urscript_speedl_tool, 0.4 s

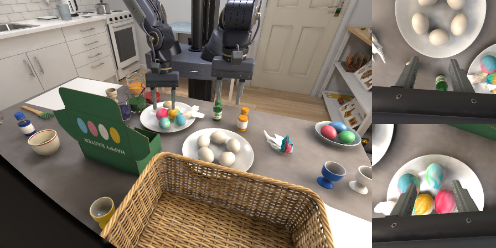R -82 356 600, 0 97 -23, -100 0 1, 56. L 127 283 516, -1 100 -5, -97 0 25, 47. Base. Camera 454, 0 59 81, 100 1 0

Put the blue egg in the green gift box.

speedl(in_tool([-0.009, 0.008, 0.128, -0.01, -0.09, 0.03]), a=5) # right
rq_move(133) # right
speedl(in_tool([0.001, 0.000, 0.000, 0.00, 0.00, 0.00]), a=5) # left
rq_move(145) # left
set_base([0.000, 0.000, 0.000])
